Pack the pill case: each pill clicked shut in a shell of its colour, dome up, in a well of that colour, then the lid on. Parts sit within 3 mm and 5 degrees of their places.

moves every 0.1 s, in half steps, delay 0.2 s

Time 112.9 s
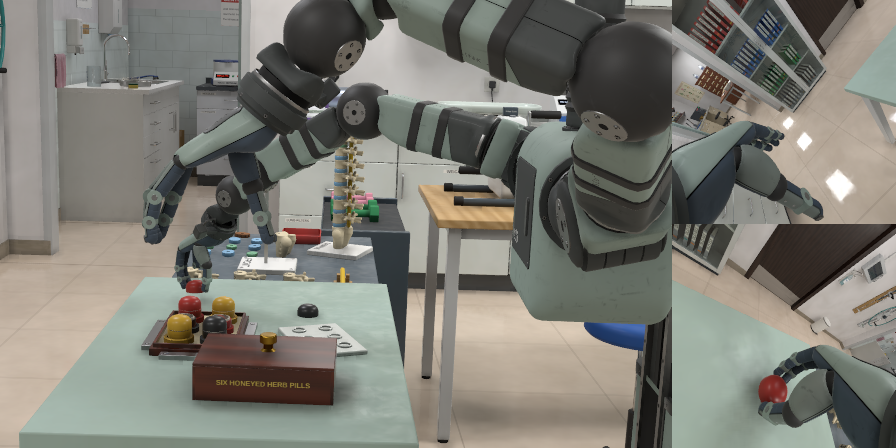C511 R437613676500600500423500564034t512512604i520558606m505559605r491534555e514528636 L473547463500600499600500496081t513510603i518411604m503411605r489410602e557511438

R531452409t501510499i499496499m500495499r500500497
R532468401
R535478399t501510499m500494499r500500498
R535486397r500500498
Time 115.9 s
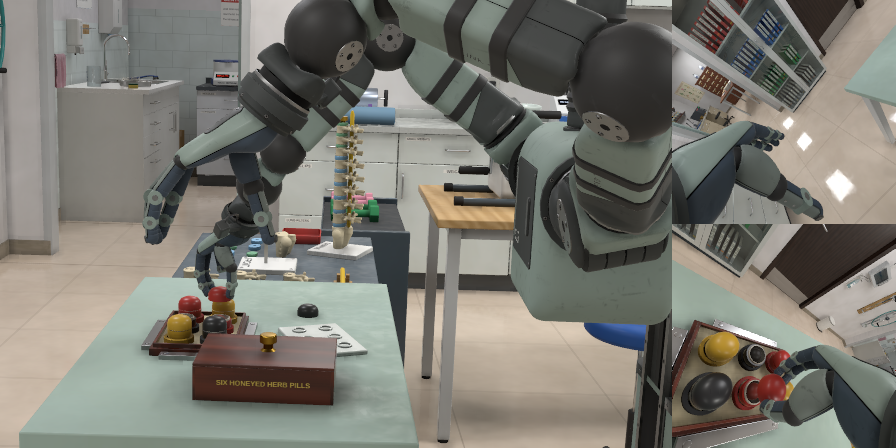C511 R454605624508600500423506564031t512515604i520559605m505558605r491536546e519504608 L473547463500600499600500496081t513510603i518411604m503411605r489410602e557511438

R502538500t500499500i500501500m500501500
R504522501
R504510501t500499500i500501500m500501500
R504506501i500501500m500501500
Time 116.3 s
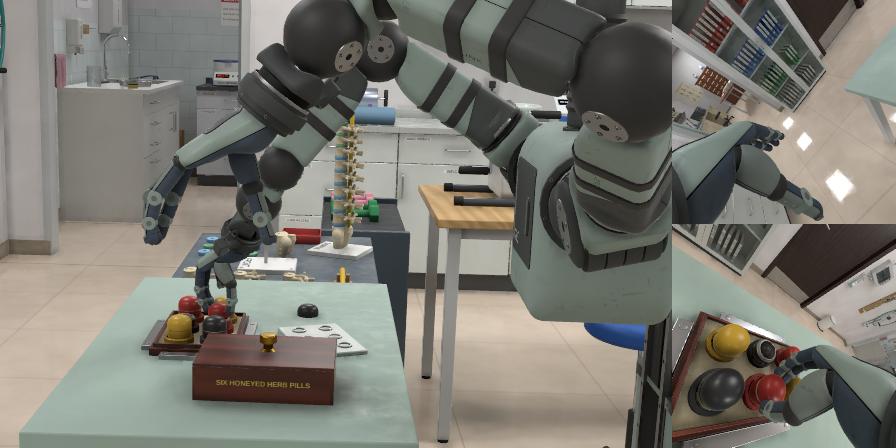C511 R454612623508600500423506564033t512514604i520560605m505559605r491536546e516508607 L473547463500600499600500496081t513510603i518411604m503411605r489410602e557511438

Rt500497500i500503500m500503500
Rt500495500i500506500m500507500r500499503
Rt500496500i500506500m500507500r500499504
Rt500499500r500499504
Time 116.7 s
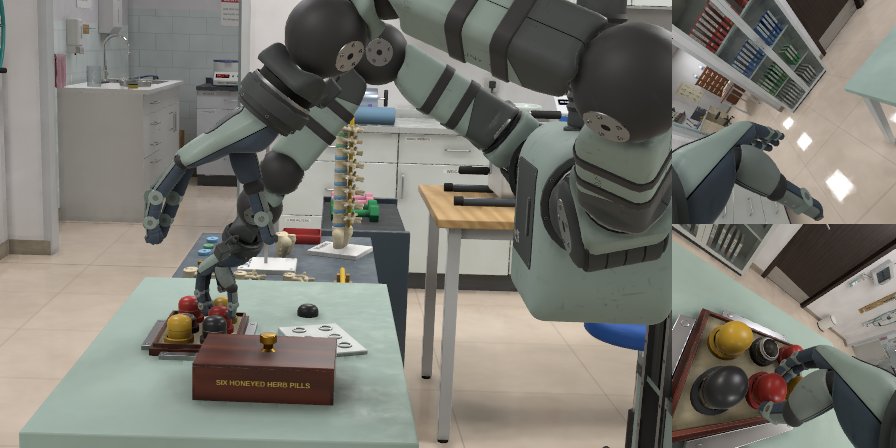C511 R455613623508600500423506564039t512511605i520563605m505562605r491536547e516509607 L473547463500600499600500496081t513510603i518411604m503411605r489410602e557511438

R503496503t500502500r500499505
R507482506500500508500t500498500i500504500m500504500r500499505
R512468511501502515500t500497500i500505500m500505500
R528456527499502512500t500496500
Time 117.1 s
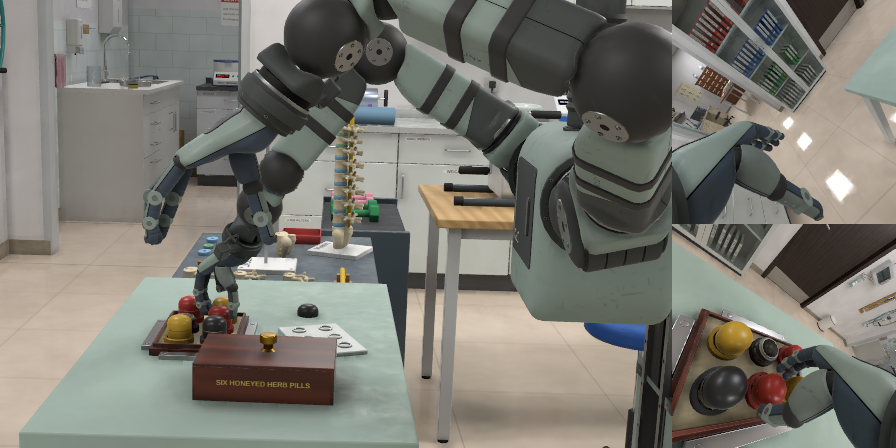C511 R455611623505600500423504564045t512510605i520568605m505568606r491534553e517508608 L473547463500600499600500496081t513510603i518411604m503411605r489410602e557511438

R546452546
R558464559
R564478567
R567488570
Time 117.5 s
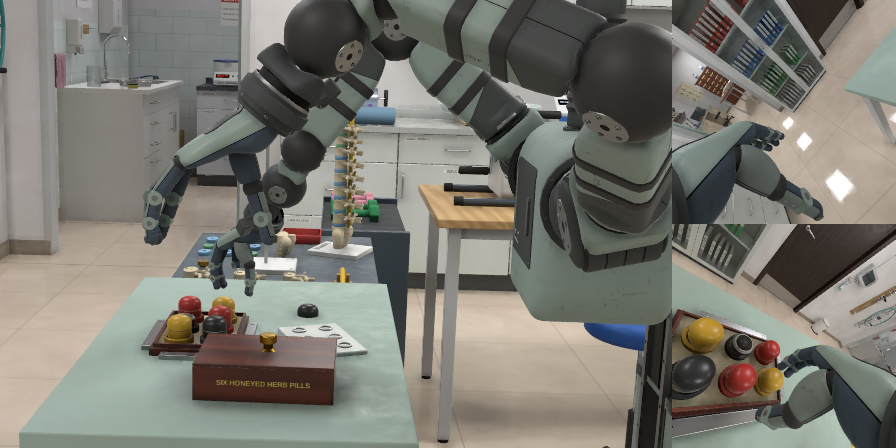C511 R463602632499600500424499564052t512507605i520572605m505572606r491534555e525498614 L473547463500600500600500496081t513510603i518411604m503411605r489410602e557511438

R566494568
R567500570
R567506570
R562520565498498500500r500500501
